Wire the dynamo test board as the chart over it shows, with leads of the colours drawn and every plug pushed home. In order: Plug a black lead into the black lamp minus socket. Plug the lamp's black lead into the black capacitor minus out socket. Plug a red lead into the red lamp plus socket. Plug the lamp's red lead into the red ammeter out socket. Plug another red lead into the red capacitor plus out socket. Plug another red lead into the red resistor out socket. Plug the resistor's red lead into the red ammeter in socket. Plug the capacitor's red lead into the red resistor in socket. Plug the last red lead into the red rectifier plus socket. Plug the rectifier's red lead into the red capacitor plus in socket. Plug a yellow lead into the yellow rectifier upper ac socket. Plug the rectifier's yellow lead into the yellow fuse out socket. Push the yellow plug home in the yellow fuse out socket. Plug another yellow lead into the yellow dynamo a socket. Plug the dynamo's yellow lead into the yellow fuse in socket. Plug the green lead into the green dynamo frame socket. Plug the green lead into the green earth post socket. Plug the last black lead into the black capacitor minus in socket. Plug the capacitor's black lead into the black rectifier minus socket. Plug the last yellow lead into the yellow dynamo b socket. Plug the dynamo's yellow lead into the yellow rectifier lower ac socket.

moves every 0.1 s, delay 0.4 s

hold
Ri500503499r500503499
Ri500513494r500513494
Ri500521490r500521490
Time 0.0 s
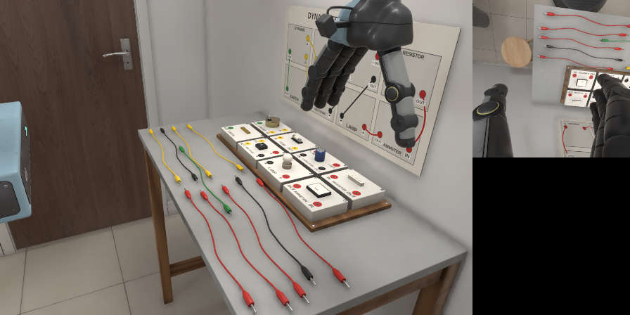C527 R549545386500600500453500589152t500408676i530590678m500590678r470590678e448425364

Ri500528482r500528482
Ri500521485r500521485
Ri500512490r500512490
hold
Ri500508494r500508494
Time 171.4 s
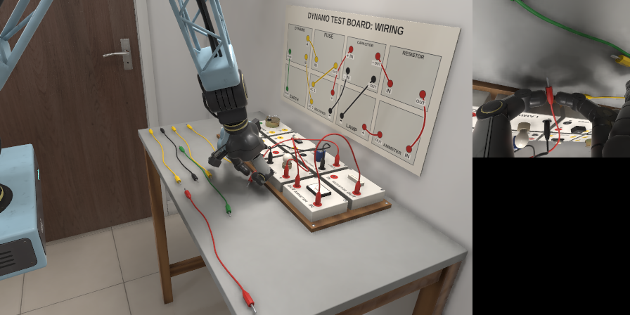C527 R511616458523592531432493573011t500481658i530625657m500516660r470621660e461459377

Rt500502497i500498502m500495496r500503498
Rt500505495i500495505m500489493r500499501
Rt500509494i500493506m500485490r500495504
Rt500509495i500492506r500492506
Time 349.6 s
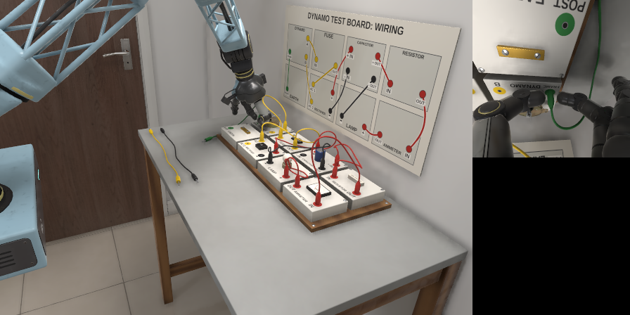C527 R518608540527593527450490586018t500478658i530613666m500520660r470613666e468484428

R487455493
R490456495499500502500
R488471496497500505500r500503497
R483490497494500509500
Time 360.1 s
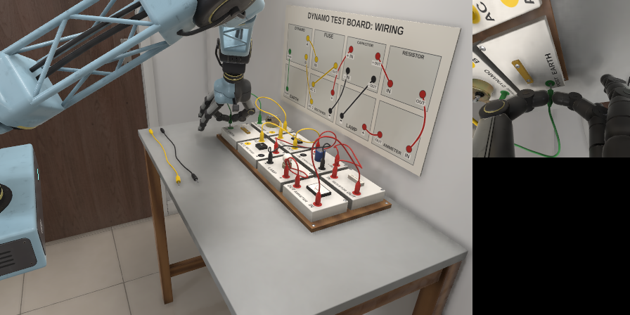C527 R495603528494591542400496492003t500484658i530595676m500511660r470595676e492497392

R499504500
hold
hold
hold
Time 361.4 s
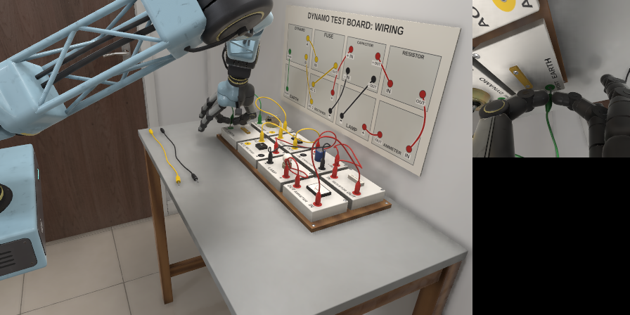C527 R495605527487590541401490493003t500484659i530595676m500511660r470595676e495503390

R498499499497500488500
hold
R500499499500500497500
hold
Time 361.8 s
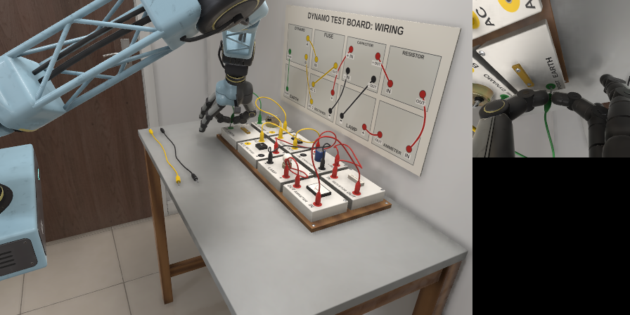C527 R495604527494591541400497493003t500484660i530594676m500510660r470595676e492497392

R500499500500500500500t500519485m500475484
hold
hold
R500501501
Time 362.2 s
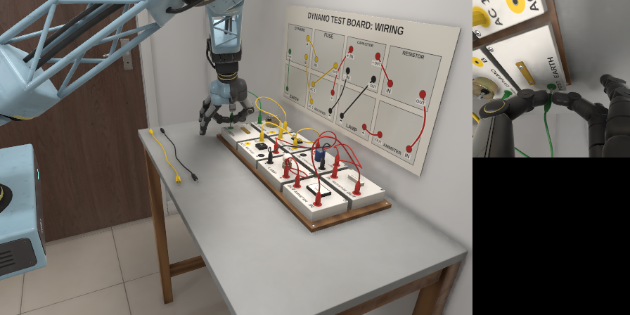C527 R495604527504592539401508493002t500484660i530594676m500510660r470595676e486489396

R500502501499500499500
R500504501
R499503501500500498500
R500503500
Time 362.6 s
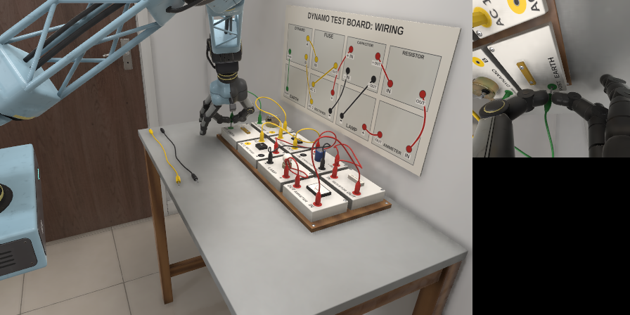C527 R495604527504592538401508493003t500484660i530594676m500510660r470595676e486489396

R499503500500500499500
hold
R500501500
hold
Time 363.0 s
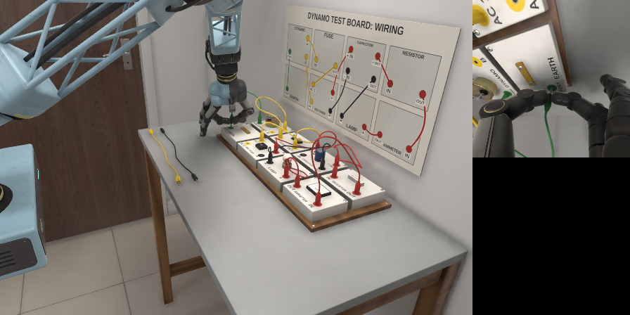C527 R495605527506592538401509492003t500484660i530594676m500510660r470595676e485489398

hold
Rt500520484m500476485
hold
hold
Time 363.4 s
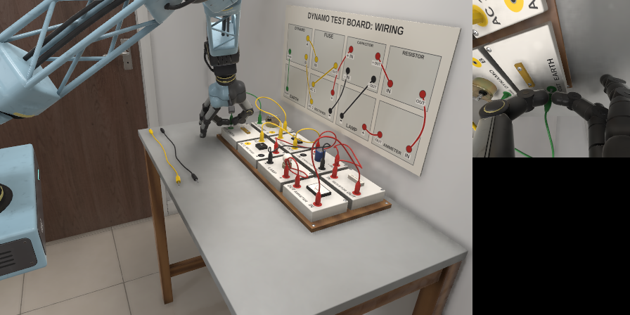C527 R495606527507592538401510492003t500484660i530594676m500510660r470595676e485488399

R500502500500500499500
R501504499
R501505499500500499500
R501506500500500499500
R500507500
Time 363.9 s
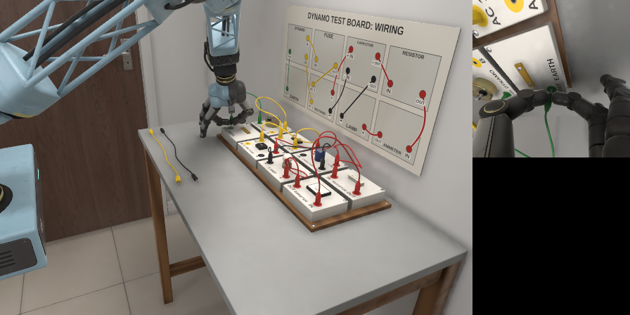C527 R495606527507592538401510492003t500484660i530594676m500510660r470595676e485488398

R500508500
hold
hold
R501504500
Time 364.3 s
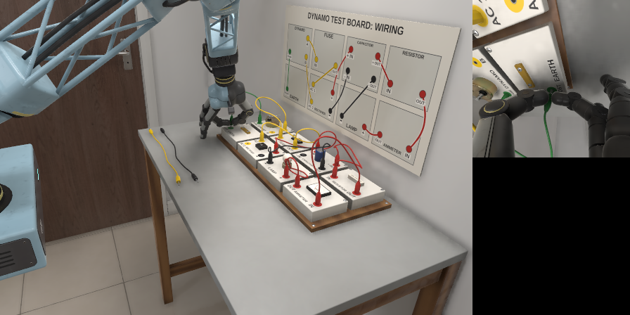C527 R495607527508592538401512492003t500484660i530594676m500510659r470595676e484487399

Rm500477487
hold
Rt500523481i500501500m500473483
Rt500525478m500468478
R501505500t500526477m500468477
Rm500467477
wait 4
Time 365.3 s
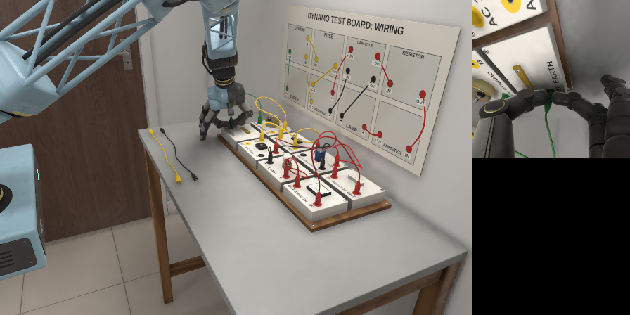C527 R495608527508592538401512492003t500484659i530595676m500510660r470595676e484488400

R501508499
R500511499
R500512499
R500513499t500524481m500465472
R500514499
R501511500
R501511500
hold
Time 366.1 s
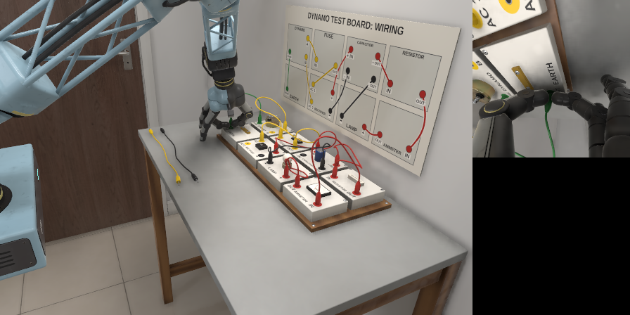C527 R495609527509592539401513492003t500484659i530595676m500511659r470595676e484488400

hold
R501508499t500514492m500480488
R501506499t500501500m500499500
R501505499t500499500
R501504500m500501500
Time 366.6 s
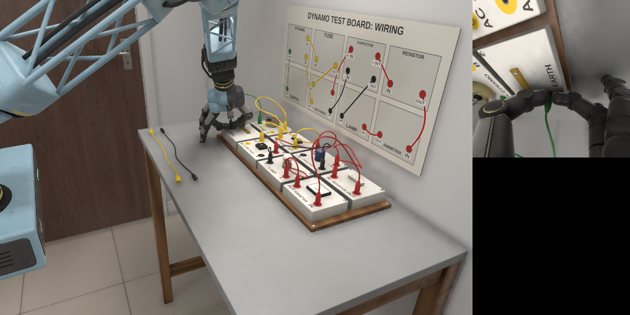C527 R495610527509592539401513492003t500484659i530595676m500510659r470595676e484488401

Rt500498500m500501500
Rm500502500
Rt500494500i500502499m500506501r500502499
R501503499t500492500i500515492m500510501r500515492
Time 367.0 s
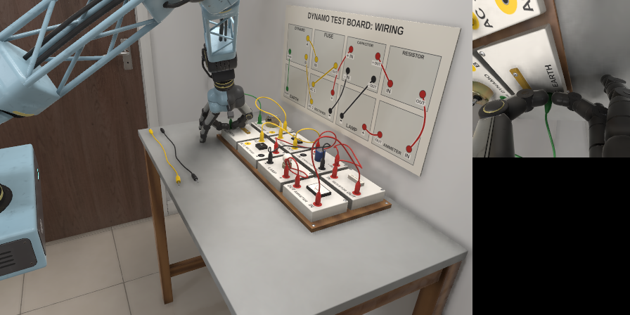C527 R495610527509592538401513492003t500483659i530595676m500510659r470595676e484488400

Rt500492500i500520489m500512502r500517491
Ri500520488m500512503r500517490
R499501499i500516489m500510504r500515489
R499494497t500501500i500511491m500511504r500513490
R500487493m500510504r500510492
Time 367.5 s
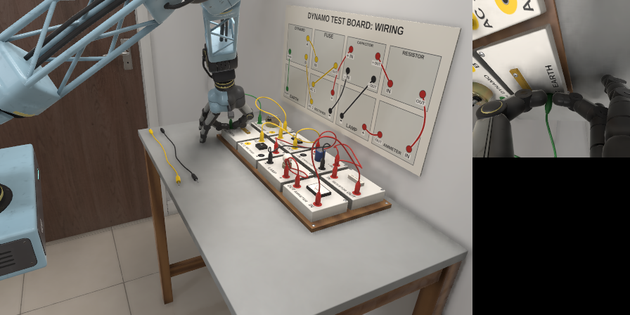C527 R495610527508592538401512492009t500480658i530598675m500513658r470598675e485488400

R501480486t500502500i500504496m500502501r500506495
R502476480m500496499
R502465479m500494499r500502499
R501455482
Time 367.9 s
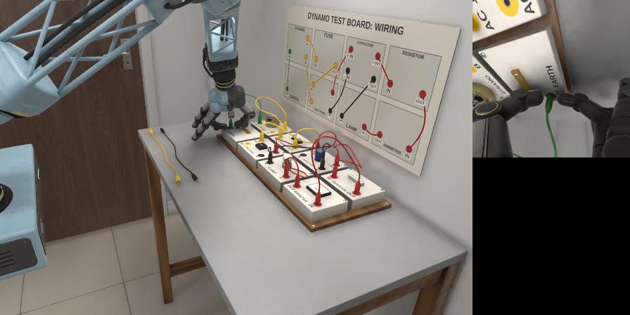C527 R495609527508592538401512492024t500475658i530620661m500523660r470618662e484488400

R500452489499498500500
R498458495499496500500
R495471501498489501500
R492483505497482501500
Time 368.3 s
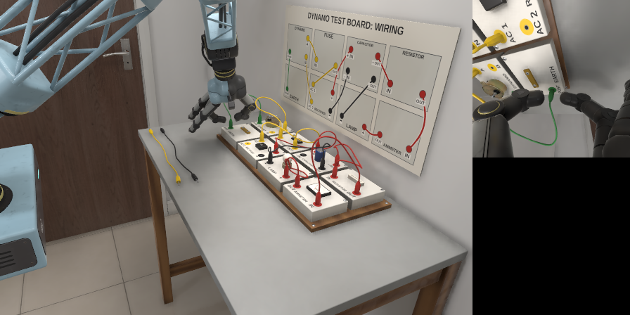C527 R496598519508592538401512492023t500477658i530624657m500523660r470624657e482481390

R489493507495474501500
R485497509494468500500
R483499510494466499500
R482500510495465499500
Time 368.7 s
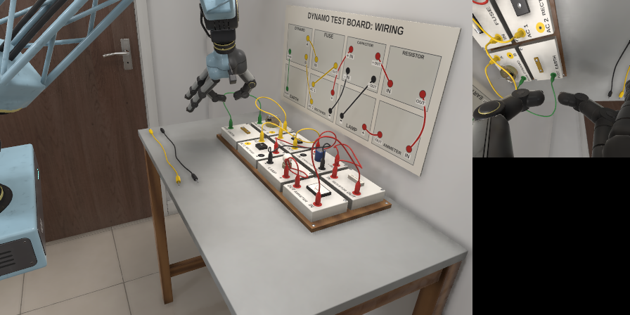C527 R494580516506593537402512484021t500477658i530624657m500521660r470625657e479477382

R482500510495465498500
R482500509495465497500
R482500510495465496500
R482500510496465495500
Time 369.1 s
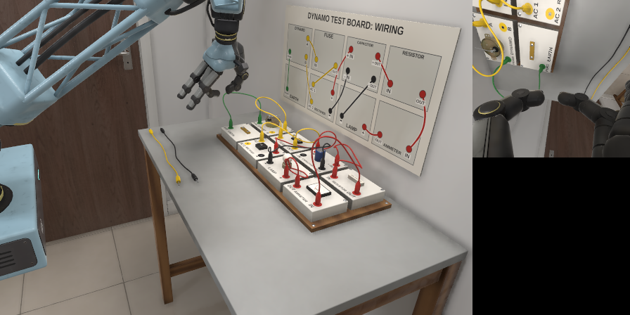C527 R488578519491595529419510442021t500477658i530624657m500521660r470625657e488489386

R482501509497465495500
R481500509497465495500
R481500509498465494500
R481500509499465494500
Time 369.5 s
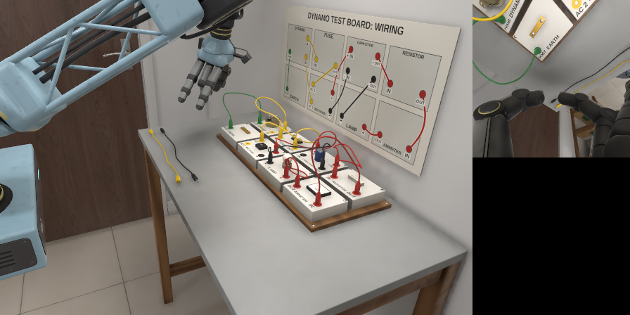C527 R480578523484598515460507408021t500477658i530624657m500521660r470625657e492499397

R481500508500465494500
R482500509501465494500
R481500509502465494500e498507514
R481500508503465495500
